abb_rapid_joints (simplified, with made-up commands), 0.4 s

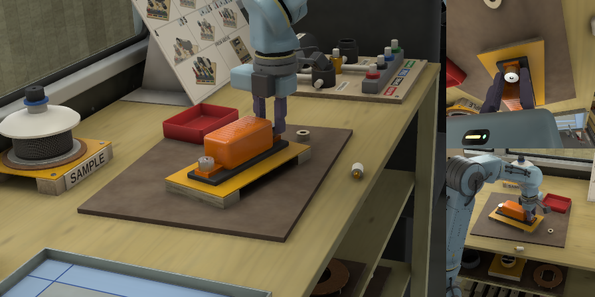R joints 21 22 -3 102 -17 65 -117, 500 -191 928, 1 -1 -100, -97 26 -1, 27. Torso joints 394. Camera 97 807 1331, 42 -83 -38, -90 -43 -6
MoveAbsJ [21.3,21.8,-2.8,101.9,-16.6,65.3,-117.5], v10, fine, tool0;
g_MoveTo 27.4;
Set_torso [394.1];

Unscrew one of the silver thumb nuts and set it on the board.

MoveAbsJ [15.0,22.3,-10.1,101.6,-13.6,65.6,-93.5], v80, fine, tool0;
g_MoveTo 18.4;
Set_torso [395.0];
